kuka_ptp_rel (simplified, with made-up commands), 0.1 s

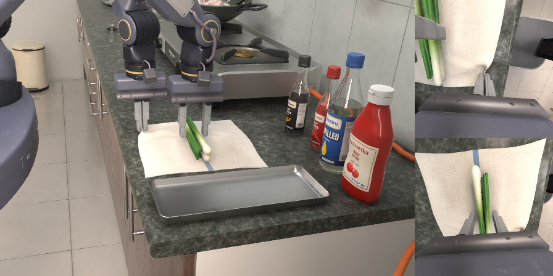R joints -39 61 -22 81 2 49 113, 505 18 30, 0 0 -100, -100 -5 0, 39. L joints -10 43 8 115 -46 36 -30, 400 97 13, 2 0 -100, -100 -5 -2, 2. Torso joints 510. Base. Camera 316 -857 425, 22 88 -42, 97 -22 5

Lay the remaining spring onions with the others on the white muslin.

R: PTP_REL {A1 -0.12, A2 -0.31, A3 -0.06, A4 -0.02, A5 -0.03, A6 0.35, A7 0.01}
R: GRIP(44.8)
L: GRIP(4.8)
